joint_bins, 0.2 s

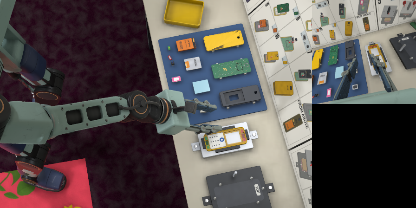R joints 55 72 52 105 -144 14 -103, 667 -51 890, 66 26 -70, 37 -93 1, 46. Torso joints 440. Camera 654 -508 2194, -10 34 -94, 98 18 -4

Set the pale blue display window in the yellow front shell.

128 136 141 146 119 155 135 86 128
